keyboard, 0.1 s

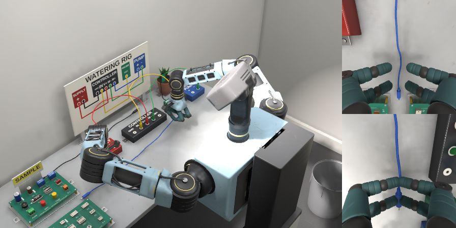R 2 1288 1516, 0 100 0, -72 0 70, 0, tips 19 -4 108, 19 6 109, -19 8 107, -19 -9 107. L -294 1297 1195, 0 100 0, 73 0 -68, 21, tips 19 19 109, 19 -19 109, -19 -19 109, -19 18 109. Base. Camera 1340, -1 64 77, 100 2 0

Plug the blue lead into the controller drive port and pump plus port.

R> d14 r2 w15
